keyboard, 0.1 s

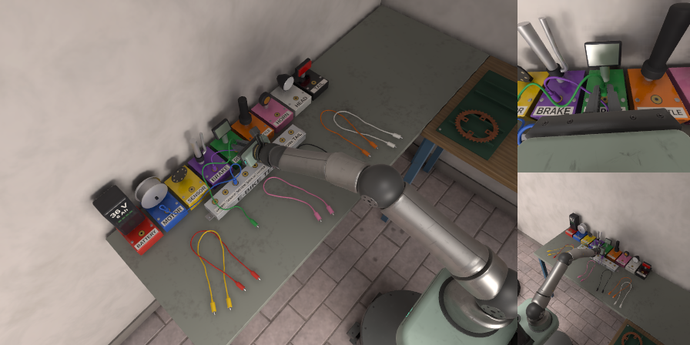R -150 1037 720, -69 45 57, 64 0 77, 12. Camera 1117, -6 86 50, 100 7 0

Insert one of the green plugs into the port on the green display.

> f4 x12
